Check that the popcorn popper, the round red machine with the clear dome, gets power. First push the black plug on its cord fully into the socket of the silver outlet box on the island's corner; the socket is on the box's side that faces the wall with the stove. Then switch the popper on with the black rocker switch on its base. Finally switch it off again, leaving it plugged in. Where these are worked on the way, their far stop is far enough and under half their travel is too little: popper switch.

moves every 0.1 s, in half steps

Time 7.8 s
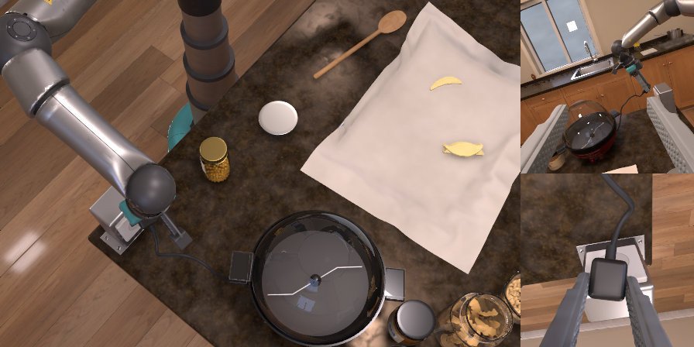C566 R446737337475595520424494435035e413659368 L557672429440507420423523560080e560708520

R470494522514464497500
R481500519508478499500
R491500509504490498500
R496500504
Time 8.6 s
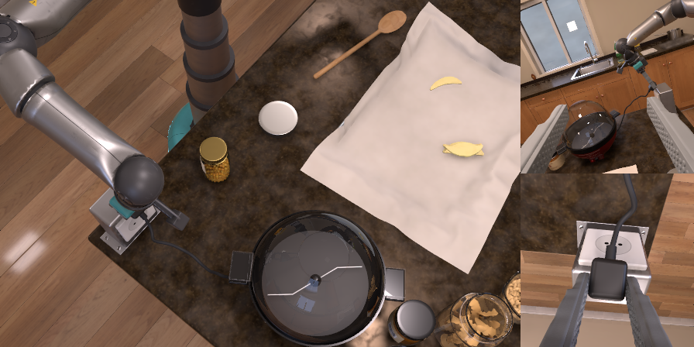C566 R441737340473594522437500422035e408662370 L557672429440507420423523560080e560708520

R493508491
R497508492
R502508494498498498500
R506508494496498496500
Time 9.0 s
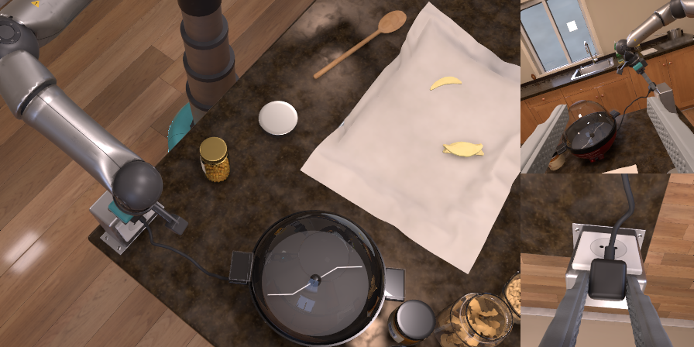C566 R440738339474594521438500422036e408662370 L557672429440507420423523560080e560708520

R506510494494500494500
R506512494493500491500
R506514494493500489500
R506514496493500487500e465554512
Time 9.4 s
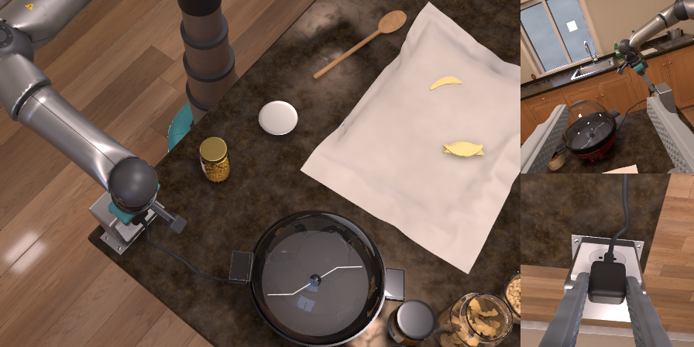C566 R442741337480597516438500422036e405666371 L557672429440507420423523560080e560708520

R508514497491498485500e459586517
R510514499487498483500e462622525
R510514499487500483500e474624530
R506510498491500489500e488576521
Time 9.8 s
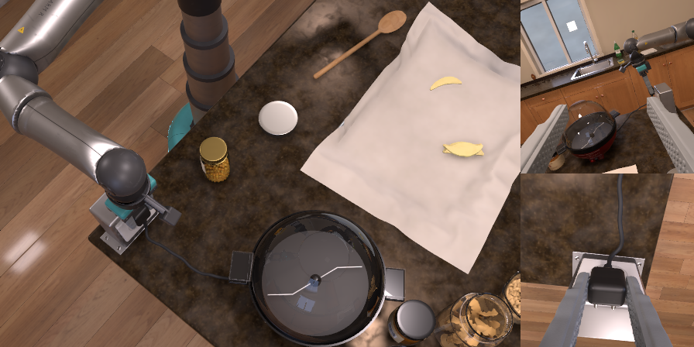C566 R443743337492599507438500422036e398688376 L557672429440507420423523560080e560708520

hold
R498502500500500500500
hold
hold
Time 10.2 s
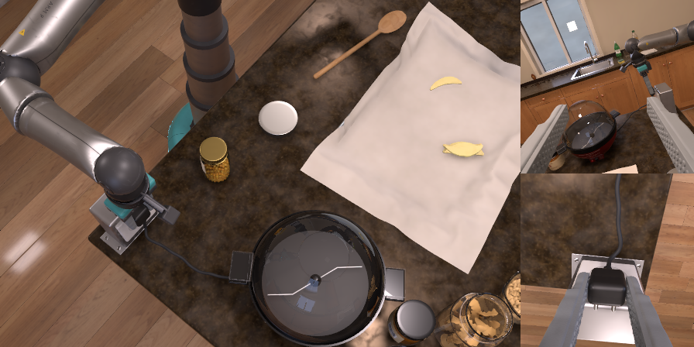C566 R443743336492599506438500422036e397691377 L557672429440507420423523560080e560708520

R500502500500500500490
hold
R508500495
R517500487
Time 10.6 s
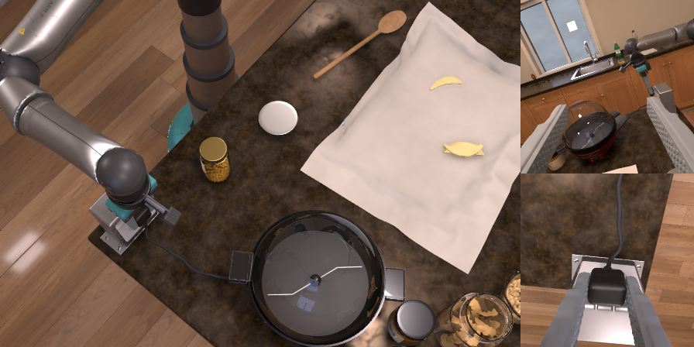C566 R444743336492599507438500422035e398689376 L557672429440507420423523560080e560708520

R521510483498498498500e512418477
R513518481498500498500e523386480
R511528485498500500500
R509540487496500498500
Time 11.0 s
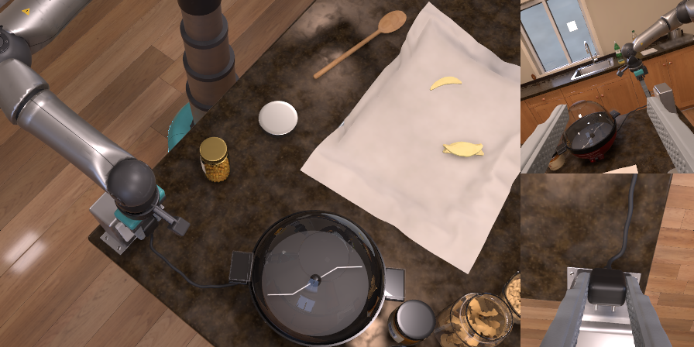C566 R448748333491599506438499421035e403669372 L557672429440507420423523560080e560707520

R504550496
R500540498
R500524500
hold
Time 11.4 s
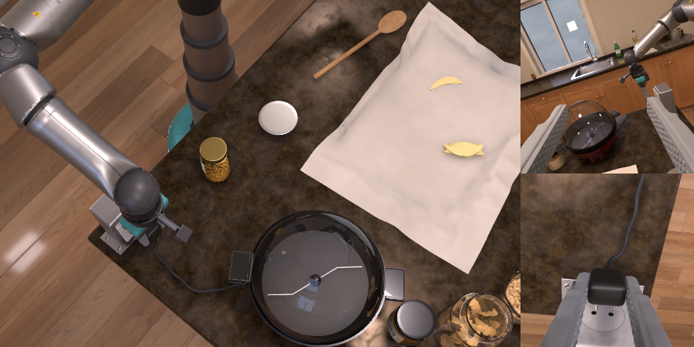C566 R448756333492600505438499421035e406668370 L557672429440507420423523560080e560707520

R502502500
hold
hold
R496500504500498500500
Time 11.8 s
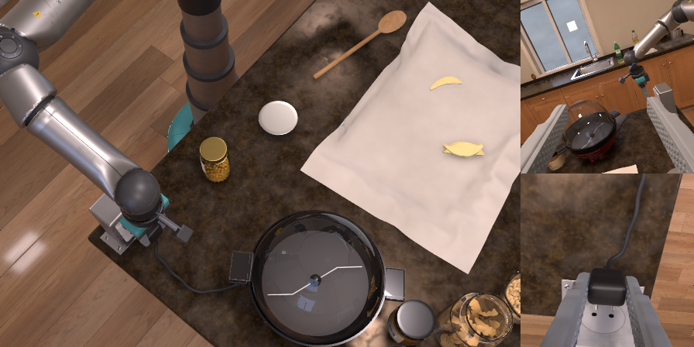C566 R448756333492600505438499421035e407667370 L557672429440507420423523560080e560707520

R493500508
R489502511
R489502511502500500500
R487502513e481520511 Le502500500
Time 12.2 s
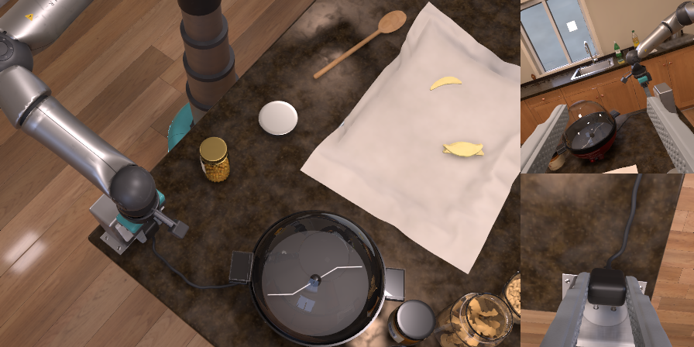C566 R446756335492600506439500421035e403671372 L557672429440507420423523560080e560707520

R487500513502498502500e487506509
R485500517e494486506
R477500520504500504500e500472502
R472502522506500506500e504470500
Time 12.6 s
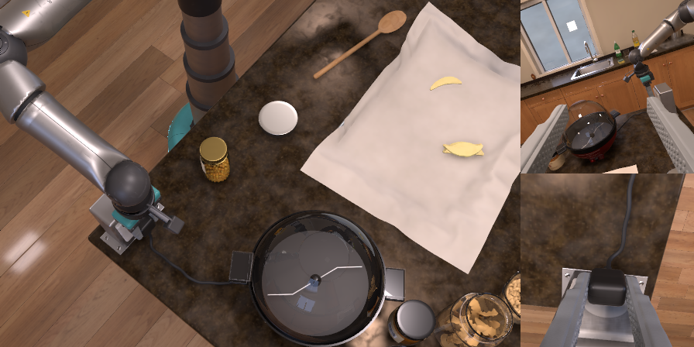C566 R444756336493600505439500421035e401669373 L557672429440507420423523560080e560708520

R474502522507500509500e504478500
R472502524e502490500
R472502524e502490500
R472502524e502492500
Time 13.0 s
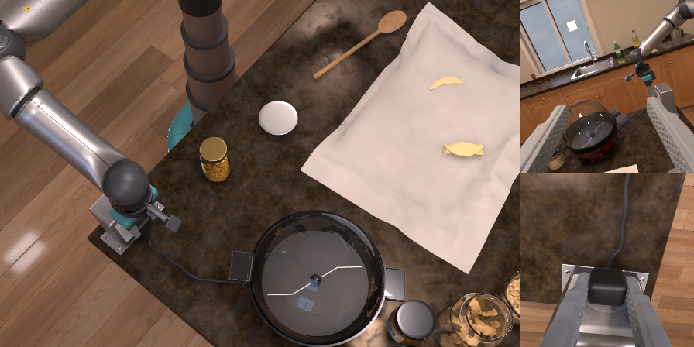C566 R443756337493600505439500421035e401666373 L557672428440507420423523560080e560708520

R479502519
R487502513506500506500
R496502506502500502500
R504502500502500500500
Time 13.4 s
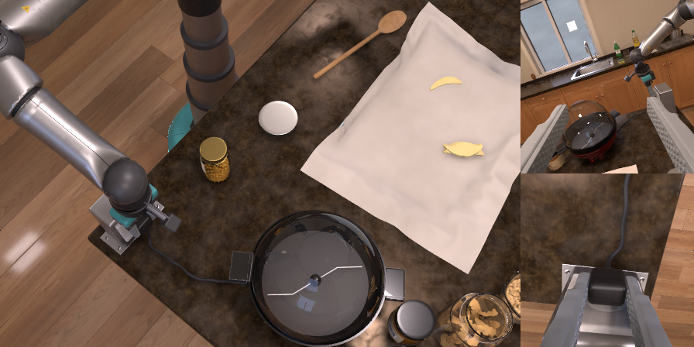C566 R443756337492600505439499421035e401667373 L557672429440507420423523560080e560708520

R508502497500500500500
R510500495
hold
hold
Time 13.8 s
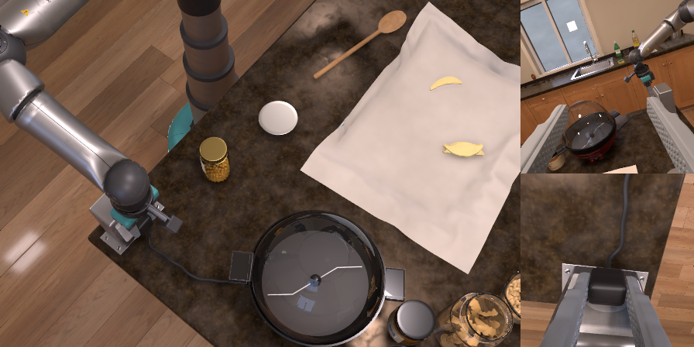C566 R442756337492599506439499421035e401670373 L557672429440507420423523560080e560708520

R506500498498500498513
R504500500
R500492500
R504476496
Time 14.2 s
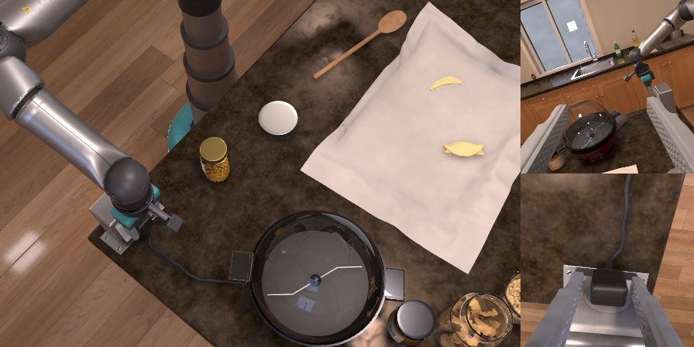C566 R443755337492600505439499421048e401668373 L557672429440507420423523560080e560708520

R513456489496502498500
R529444486488506495492
R556458500473516486500
R581482518460524475489
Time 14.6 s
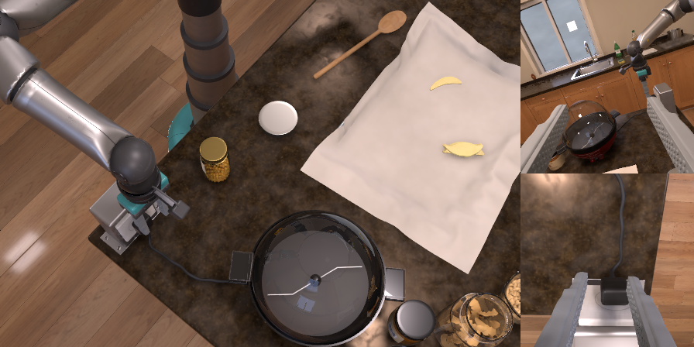C566 R452746336499600491432493427035e401660374 L557672429440507420423523560080e560708520

R592500534456528471500e491486509
R593510541458526471491e492538495
R588512534464522473500
R576510525469518478500
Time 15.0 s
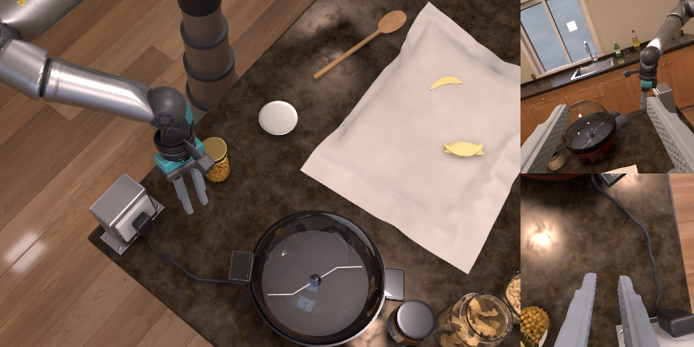C566 R471748343514591462419488442022e400665374 L557672429440507420423523560080e560708520

R565510521473516482500
R563510518475516482493e517668509
R581510518473516482500e553662510
R601514521471514482495e588644508
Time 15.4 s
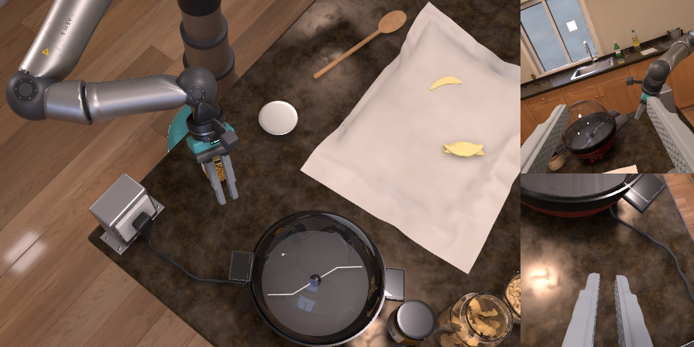C566 R486750347520580443411490455011e404699375 L557672429440507420423523560080e560707520

R597512519477510484500e590600504
R571510513485506489500e571534489
R552508508490504493500e560480468
R544508503492504495500e559456460
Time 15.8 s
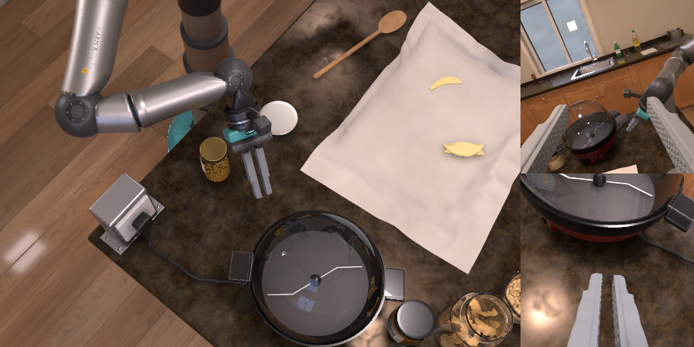C566 R501752350522572434408492461010e421709372 L557672429440507420423523560080e560708520

R544510503492504495500e563454464
R560514504492504493503e578464471
R590518504491504491500e609478484
R616522504491502491493e628490499
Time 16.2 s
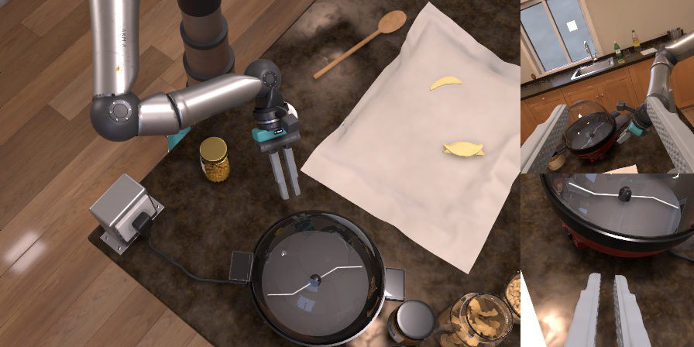C566 R517755350524566429407495465011e439702366 L557672429440507420423523560080e560708520

R626524503491502491500e629498515
R616528498491504491493e618504526
R603532491493502491500e600506533
R580538479494502494500e574504531
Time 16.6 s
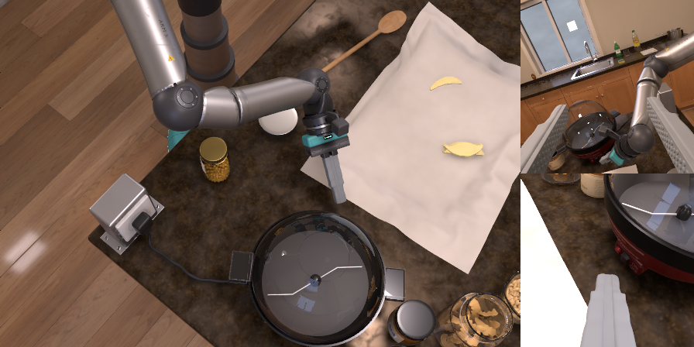C566 R541762349525560424405499467000e465702371 L557672429440507420423523560080e560708520

R548542467494500496500e548504523
R524540466496500496500e527504516
R510530473e513504509
R503520484e506502504
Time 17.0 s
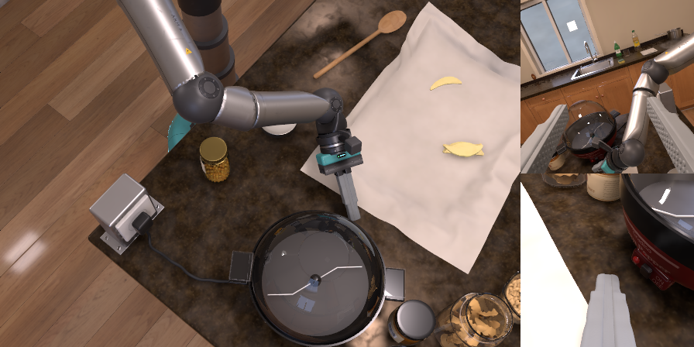C566 R546769342526557422405500468000e473703375 L557672429440507420423523560080e560707520

R500510494500500500500
hold
hold
hold
R479508488
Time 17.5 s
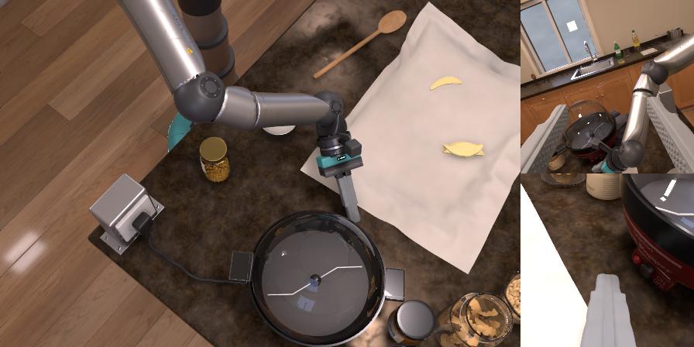C566 R546770342526557422405500468000e473703375 L557672429440507420423523560080e560707520

R462514475
R464514471
R480506475e487484487
R487502481
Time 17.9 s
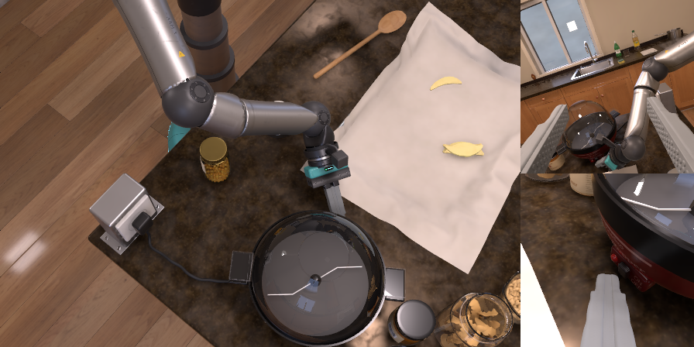C566 R540772337526557422405500468000e469702372 L557672429440507420423523560080e560708520

R489500483
R493500489
R495500492
R502504502e512494503
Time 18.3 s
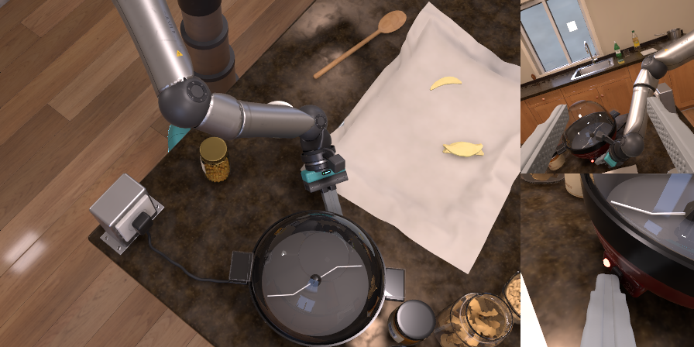C566 R539771335527557422405501468000e467701371 L557672429440507420423523560080e560708520

R509508513e524492508
R509508513e520494507
hold
R500500502
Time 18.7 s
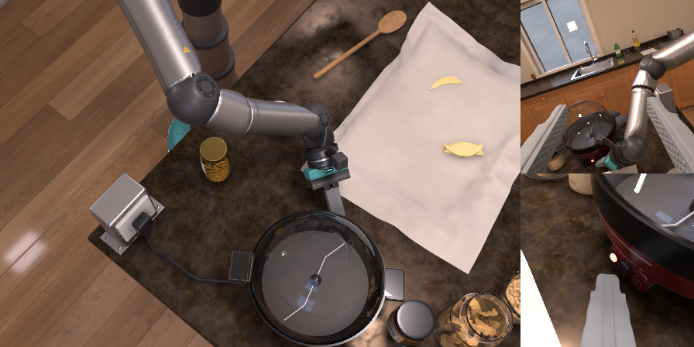C566 R540773337526557422405500468000e471700372 L557672429440507420423523560080e560708520

hold
hold
hold
hold
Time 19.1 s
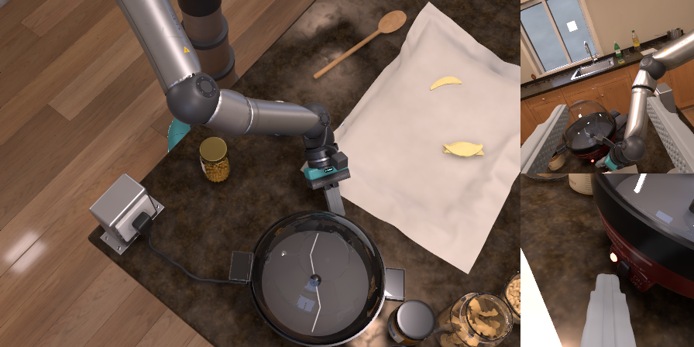C566 R540773337526557422405500468000e471700372 L557672429440507420423523560080e560708520

hold
hold
R498506498
R496512494
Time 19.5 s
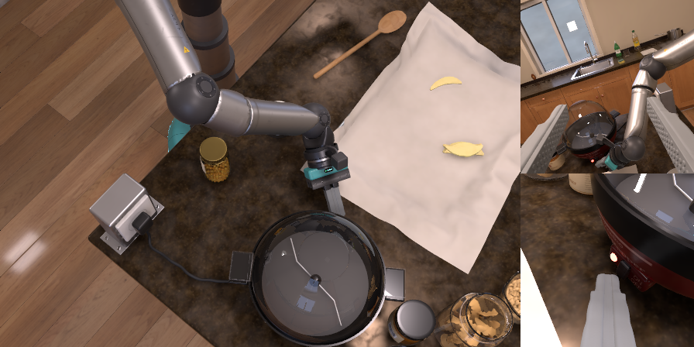C566 R540773337526557422405500468000e471700372 L557672429440507420423523560080e560708520

R493512489
R491506485
R493502487
R494500494
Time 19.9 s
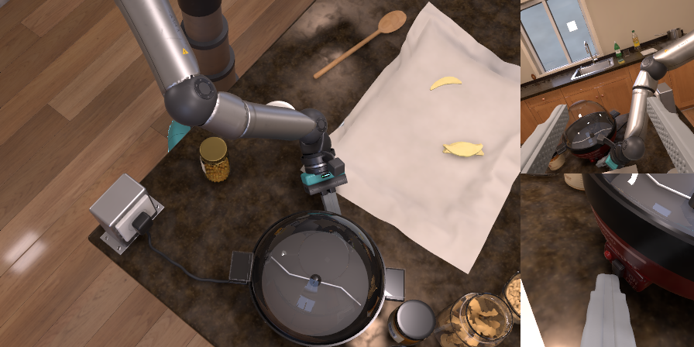C566 R539775335526558423405500468000e470701372 L557672429440507420423523560080e560708520

R504494506
R509492515
R511494515
hold
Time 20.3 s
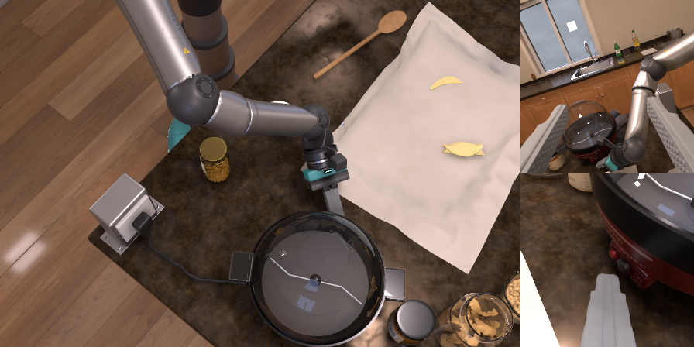C566 R540774337526557422405500468000e471701373 L557672429440507420423523560080e560708520

R500500500
hold
R500498502500500500510
R502494506500500500506
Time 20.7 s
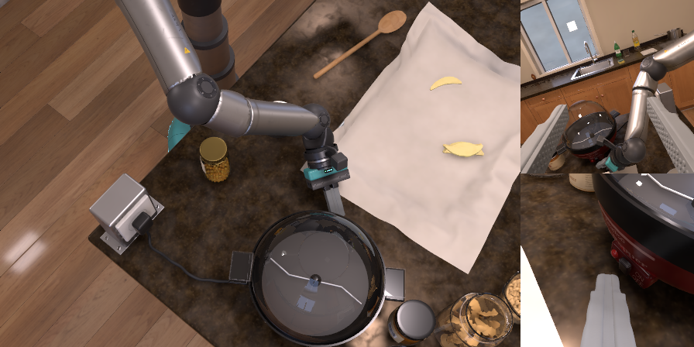C566 R540774338526557422405500468000e471701373 L557672429440507420423523560080e560708520

R503490514500500500509
R504480526
R505470540500500500521
R503456550
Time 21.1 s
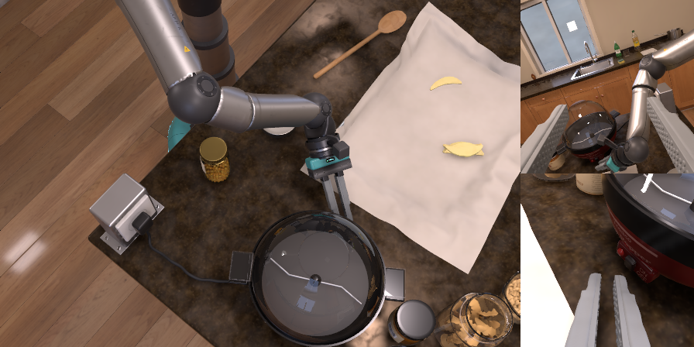C566 R541770343526557422405500468017e472699372 L557672429440507420423523560080e560708520

R500448556500500500538
R498440554e506470494
R494440552500500500539e510470497
R495446546e516464499
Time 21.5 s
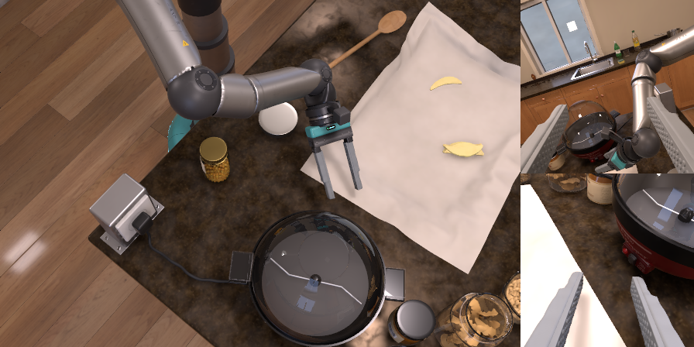C566 R541757355527557422405500468053e472693371 L557672429440507420423523560080e560708520

R495456538500502500527e518464501
R496470526e512474501
R497482516
hold
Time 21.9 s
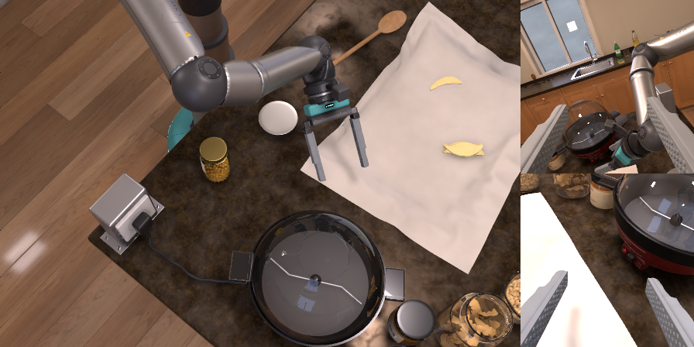C566 R540750361526557422405500468080e475688371 L557672429440507420423523560080e560708520

hold
hold
hold
R500500500
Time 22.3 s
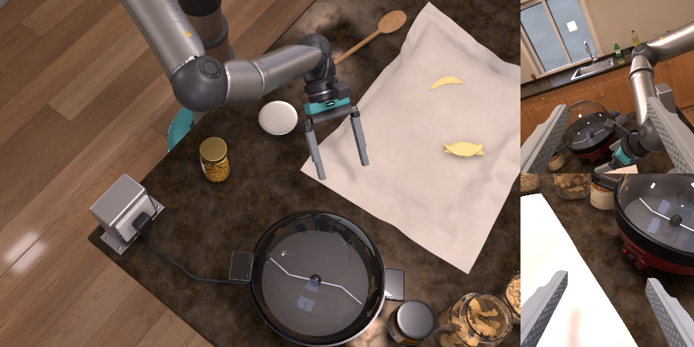C566 R540750361526557422405500468080e475688371 L557672429440507420423523560080e560708520

hold
hold
hold
hold
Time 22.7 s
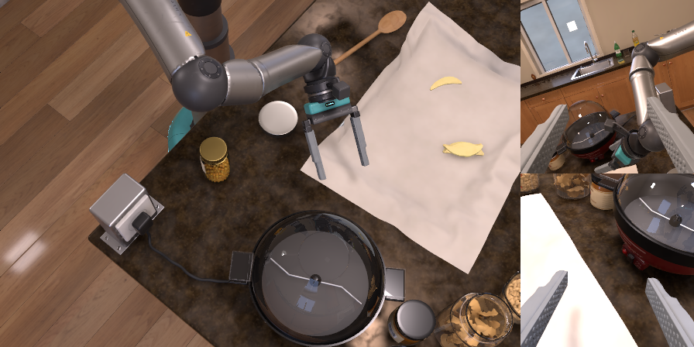C566 R540750361526557422405500468080e475688371 L557672429440507420423523560080e560708520

done
